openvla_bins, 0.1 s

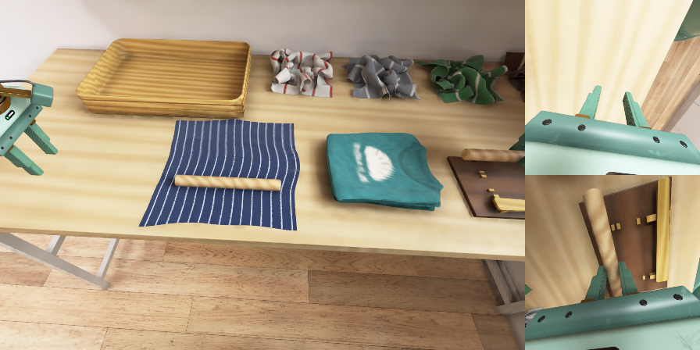R 527 -42 519, 0 58 81, -6 81 -58, 23. L -412 -30 478, -2 59 81, -5 81 -59, 40. Base. Head 3 54. Camera 1237, 0 -58 -81

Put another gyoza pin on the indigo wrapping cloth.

123 125 124 128 128 128 43 128 128 128 128 128 128 93 128 128 128 128 128
